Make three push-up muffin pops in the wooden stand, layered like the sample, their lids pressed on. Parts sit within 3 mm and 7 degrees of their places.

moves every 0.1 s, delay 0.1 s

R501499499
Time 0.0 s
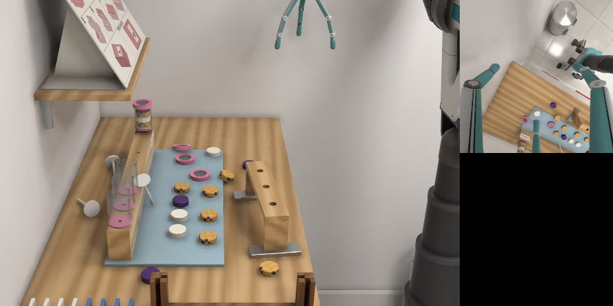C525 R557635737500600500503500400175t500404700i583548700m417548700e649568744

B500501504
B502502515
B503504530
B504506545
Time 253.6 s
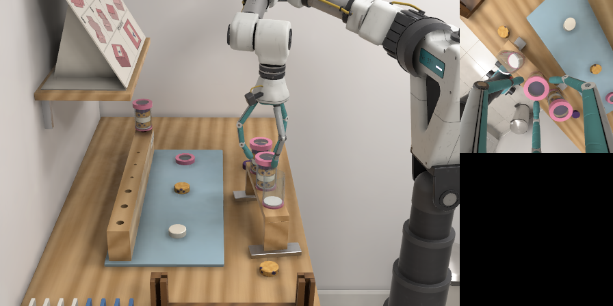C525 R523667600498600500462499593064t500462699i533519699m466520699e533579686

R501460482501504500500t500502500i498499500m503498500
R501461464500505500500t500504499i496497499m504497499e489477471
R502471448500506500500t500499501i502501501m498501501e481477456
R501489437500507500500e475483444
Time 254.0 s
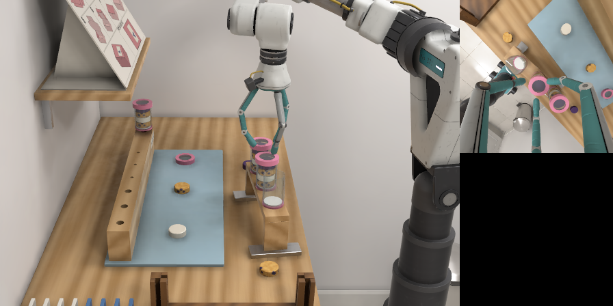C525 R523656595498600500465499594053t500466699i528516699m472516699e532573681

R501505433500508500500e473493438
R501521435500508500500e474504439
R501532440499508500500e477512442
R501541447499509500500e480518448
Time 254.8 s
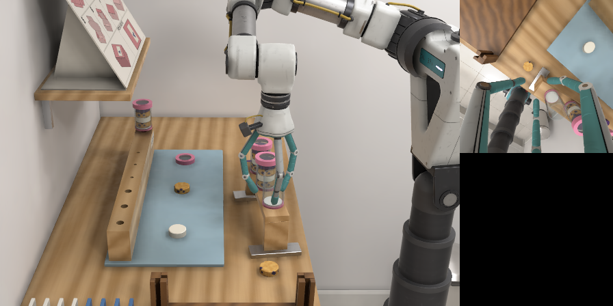C525 R523671557500600501484499599056t500465700i529517699m470517700e517575642

R501565480499507500500e491538474
R501563486499507500500e494537479
R502559491499505501500
R502547495499504501500
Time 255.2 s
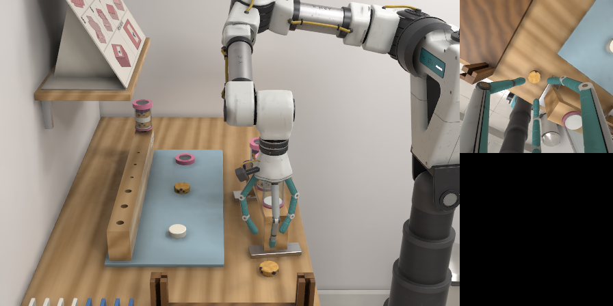C525 R523693549500600501492499600056t500465700i529517699m470517700e513587631

R501531497
R501516499500502500500
R501507499
hold
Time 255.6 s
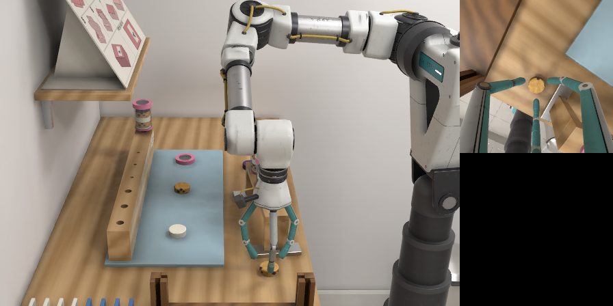C525 R523706548500600500496500600056t500465700i529517699m470517700e513595628

hold
hold
R502503500t500502500i498499500m502499500
R503507500t500503499i497498499m504498499
R503510500t500502500i499499500m502499500
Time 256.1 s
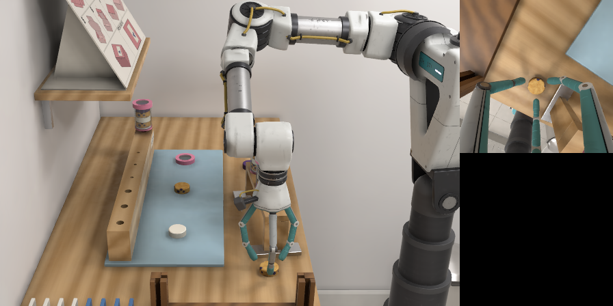C525 R523707548500600500497500600055t500466700i529517699m470517700e513596627

R503511500
hold
hold
hold
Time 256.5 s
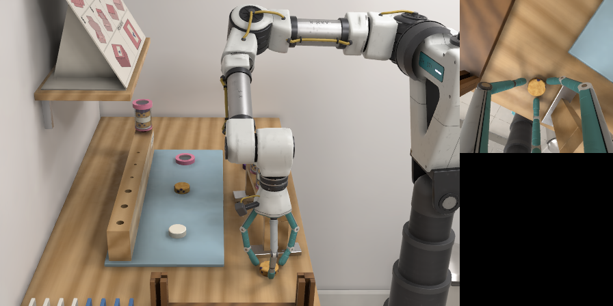C525 R523710549500600500497500600052t500468700i528516699m472516700e512598627

R501500499t500503500i498499500m503498500
Rt500506500i496498500m505497500
Ri496498500m505497500
Rt500505500i496498500m505497500
Rt500504500i496498500
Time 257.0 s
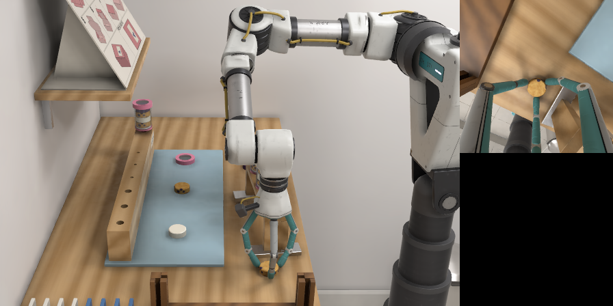C525 R523711548500600500497500600042t500473700i525514699m477513700e512598627

Ri496498500
Rt500503499i497498499m504498499
Rt500502499
hold
hold
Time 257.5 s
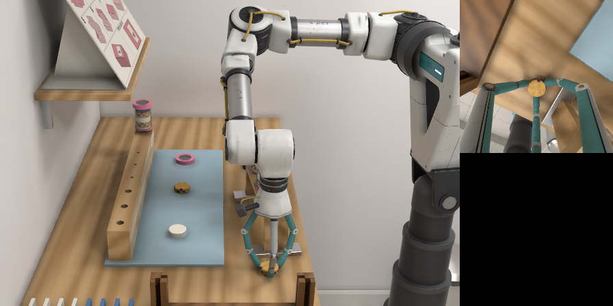C525 R523711548500600500497500600038t500475699i523513699m479512700e512598627

R501492500
R501482500
R501465501e502476507
R502451503e503468512
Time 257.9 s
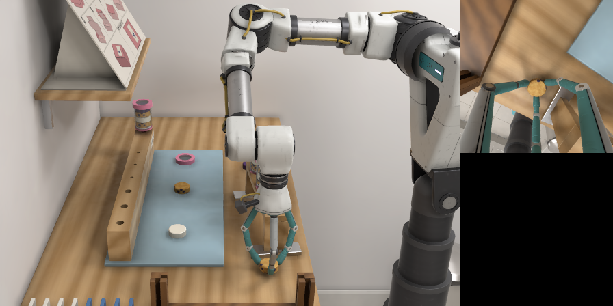C525 R523708549500600500497500600037t500475699i523513699m479512700e513597627

R503439507
R503433512
R504431518
R504432523
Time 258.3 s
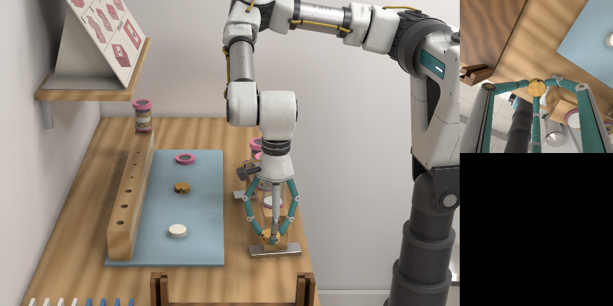C525 R524688551500600500497500600037t500475699i523513699m479512700e514585633

R505434528
R506437533e516467544
R507441540
R508449545
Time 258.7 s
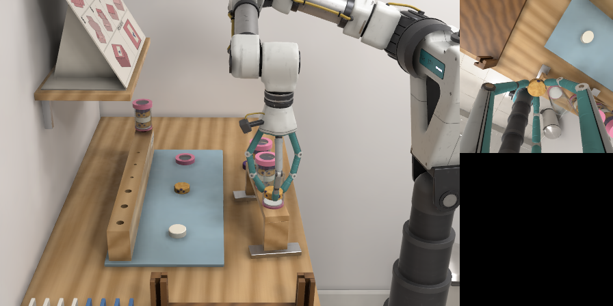C525 R525666561500600500497500600037t500475699i523513699m479512700e518573645

R508472547
R507496543
R505513530
R503519515
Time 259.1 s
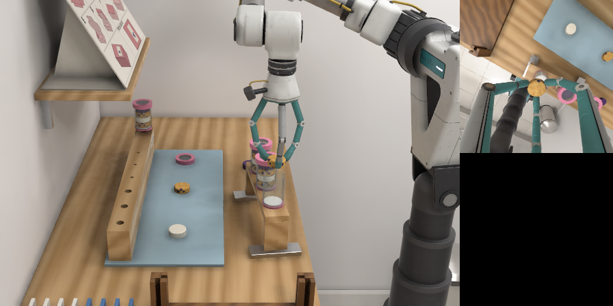C525 R527658577500600500497500600037t500476699i523513699m480512700e524568662

R502514504
hold
hold
hold
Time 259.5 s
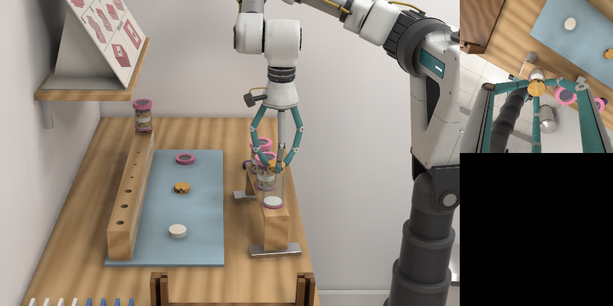C525 R527662579500600500497500600037t500476699i523513699m480512700e524571666

hold
R500502498
R498506498
R498509497
R499509498i498500500m501498499e499503501
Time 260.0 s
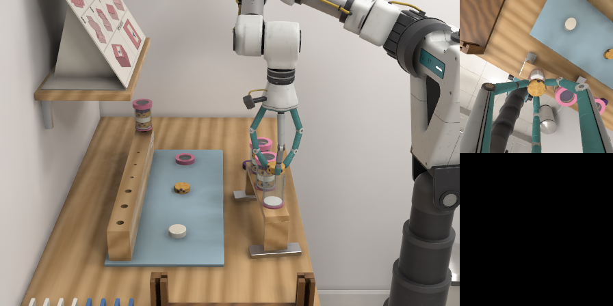C525 R527664579500600500497500600037t500476699i523513699m480512700e524572665

R500506498t500501500i499500500m500499500
Rt500499500i501500500m499500500
R501500499t500498500i502500500m499501500
Rt500497500i502501500m498502500
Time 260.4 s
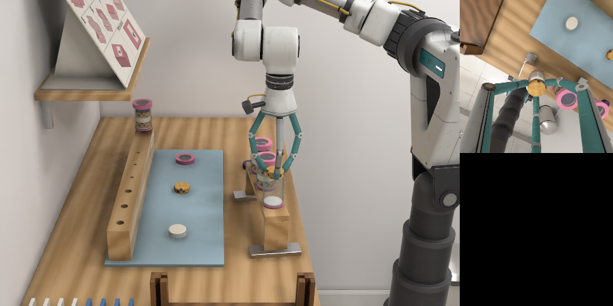C525 R526666579500600500497500600038t500475699i523513699m479512700e523572664

Rt500497500i502502500m498502500
Rt500495500i503502500m495503500
Ri502501500
hold
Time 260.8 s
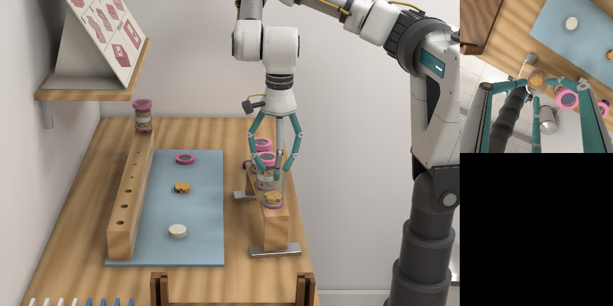C525 R526666579500600500497500600047t500470699i526515699m475514700e524572665

hold
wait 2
R501493499t500497500i503502500m497502500
R499487499
R488481500500500501500
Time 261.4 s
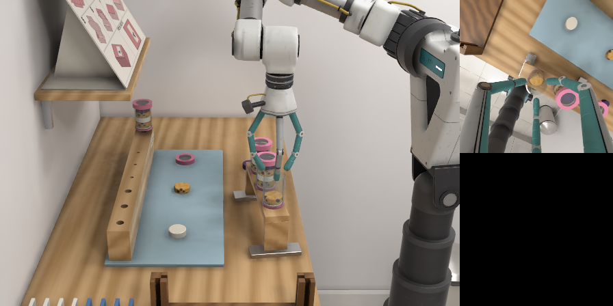C525 R526665579500600500497500600053t500467699i528516699m472516700e524572665

R475481500
R461495501500500501500
R451512502500500501500
R447528502500500502500e493520498
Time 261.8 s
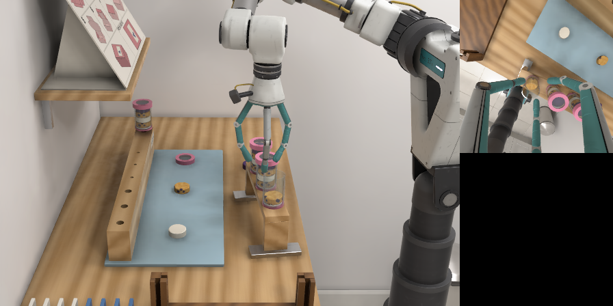C525 R517661579499600500497500600056t500466699i530517699m470517700e524571666

R447535502e492521496
R450540502500500503500e491523493
R452542502e491525493
R452543502500500503500
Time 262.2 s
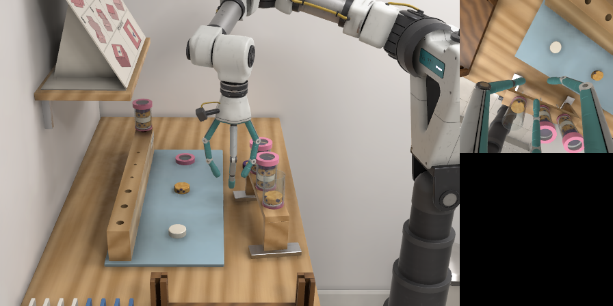C525 R501671580498600500497500600056t500466699i530517699m470517700e522578664

R453544502
R454545502500499503500
R456546502
R459544502500500503500
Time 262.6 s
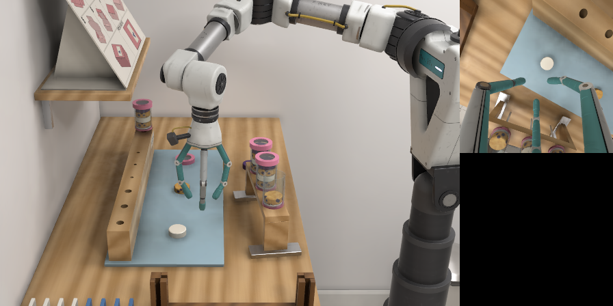C525 R483688581496600500496500600056t500466699i530517699m470517700e518587660

R464541501
R474532501
R484523500
R492512500
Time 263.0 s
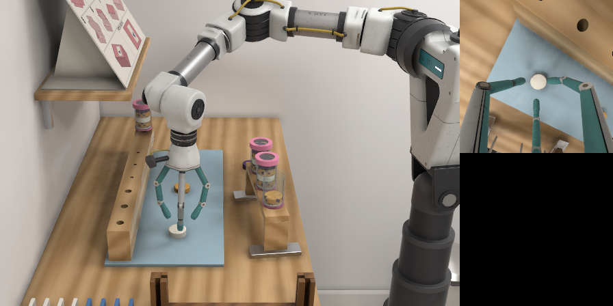C525 R471702582495600500497499600056t500466699i530517699m470517700e516597655

hold
hold
hold
hold
R502502500t500502500i497498500m503498500
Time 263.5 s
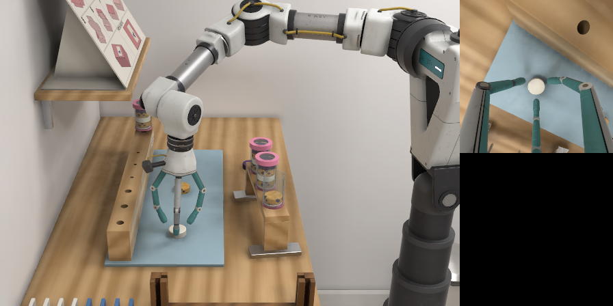C525 R469704582494600500497500600056t500466699i530517699m470517700e515599654

R502506500m503498499
R503510500i498499500
R502511499m500501500
R502508499m499501500
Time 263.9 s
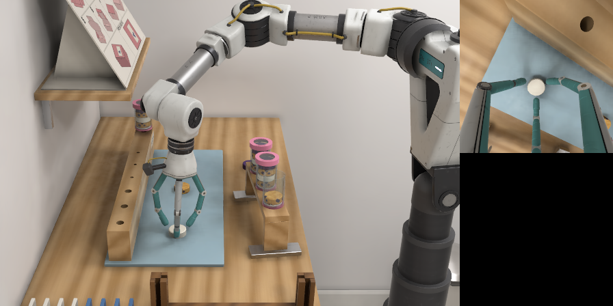C525 R470706582494600500497500600050t500468699i527516699m473515699e515600654

Ri501500500m499501501
hold
Rt500503500i498499500m502499500
Rt500505500i496498500m504497500
Rt500505500i496498500m505497500
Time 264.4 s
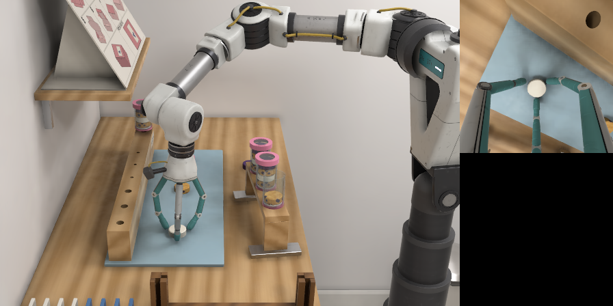C525 R470708582494600500497500600051t500468699i528516699m472516700e515601654

Rt500505500i496498500m504497500
Rt500505500i496498500m504497500
Rt500501500i499499500m502499500
Rt500501499i498499499m503498499
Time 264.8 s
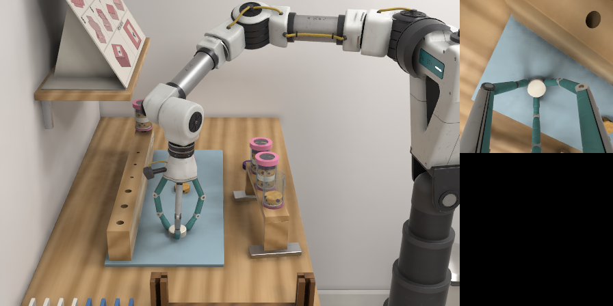C525 R470708582494600500497500600039t500475699i523513699m477513700e515601654

hold
Rt500503499i497498499m503498499
hold
Rt500502500
hold
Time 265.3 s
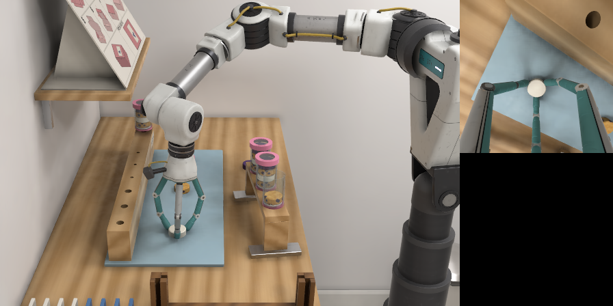C525 R470708582494600500497500600037t500475699i522513699m478512699e515601654

hold
R502492499
R504485499e501491503
R514472499e503481509
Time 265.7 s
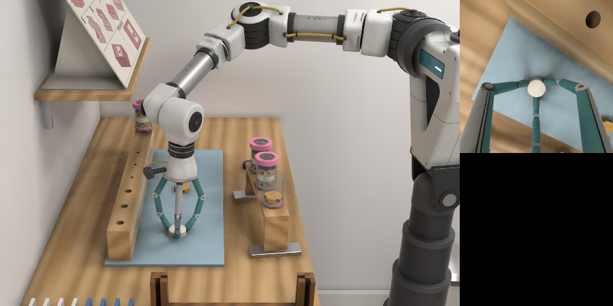C525 R470708582494600500497500600037t500475699i522512699m478512699e515601654

R526462498
R537454498
R543450498500500500500
R546449497
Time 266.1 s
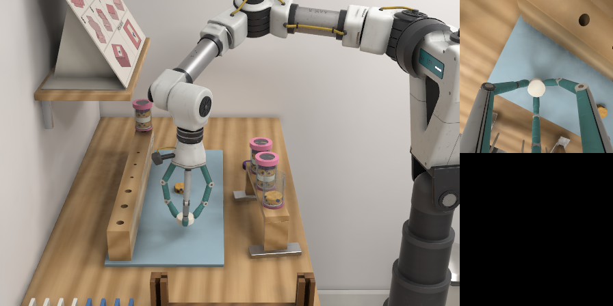C525 R476697582494600500497500600037t500475699i522512699m478512699e517593657

R548449497
R550451497e511470514
R550452497e512469514
R551453497
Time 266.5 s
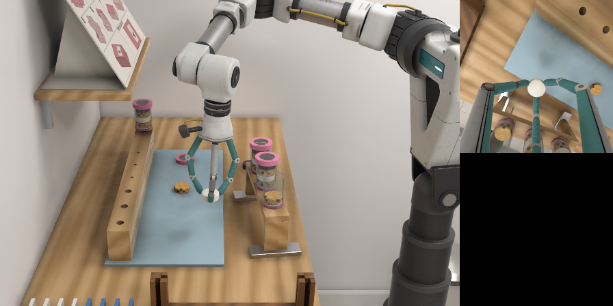C525 R492680581493600500497500600037t500475699i522512699m478512699e520583663

R552454496
R555456497m503499499
R556461497
R556474497
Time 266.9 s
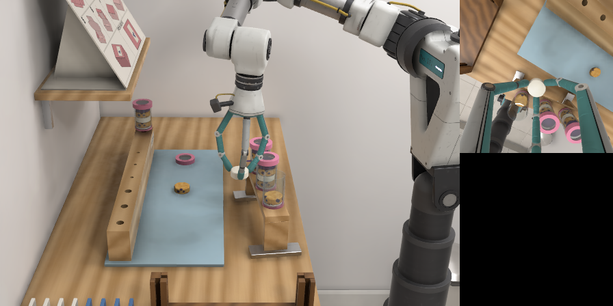C525 R509665580493600500497500600037t500475699i522512699m479512699e524573666

R551489497e504488499
R537503497t500502500e501495497
R521511498m502498500
R508511499
